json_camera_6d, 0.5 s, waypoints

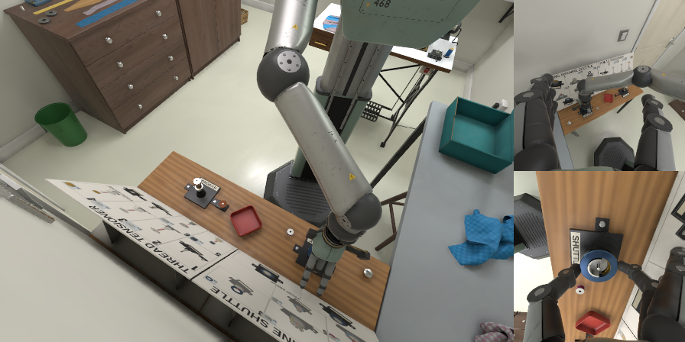R 175 237 692, -5 56 83, -33 77 -54, 52, tips 0 -37 145, 23 99 132, 0 34 147, -23 96 134. L 333 -196 291, -79 59 17, -48 -76 43, 126, tips 0 76 145, 23 -74 147, 0 -74 147, -23 -74 147. Base. Camera 756, 4 -55 -83
{"right": {"position": [0.175, 0.237, 0.692], "rotation": [0.941, 0.305, -0.147, -0.334, 0.771, -0.542], "gripper": 0.052, "thumb": [0.000, -0.037, 0.145], "index": [0.023, 0.099, 0.132], "middle": [0.000, 0.034, 0.147], "ring": [-0.023, 0.096, 0.134]}, "left": {"position": [0.333, -0.196, 0.291], "rotation": [-0.382, -0.261, -0.886, -0.479, -0.764, 0.432], "gripper": 0.126, "thumb": [0.000, 0.076, 0.145], "index": [0.023, -0.074, 0.147], "middle": [0.000, -0.074, 0.147], "ring": [-0.023, -0.074, 0.147]}, "base": [0.000, 0.000, 0.000]}

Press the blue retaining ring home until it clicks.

{"right": {"position": [0.175, 0.235, 0.689], "rotation": [0.940, 0.306, -0.154, -0.339, 0.771, -0.539], "gripper": 0.037, "thumb": [0.000, -0.031, 0.144], "index": [0.023, 0.089, 0.140], "middle": [0.000, 0.026, 0.145], "ring": [-0.023, 0.088, 0.140]}, "left": {"position": [0.333, -0.196, 0.291], "rotation": [-0.383, -0.262, -0.886, -0.479, -0.764, 0.433], "gripper": 0.126, "thumb": [0.000, 0.076, 0.145], "index": [0.023, -0.074, 0.147], "middle": [0.000, -0.074, 0.147], "ring": [-0.023, -0.074, 0.147]}, "base": [0.000, -0.001, 0.000]}
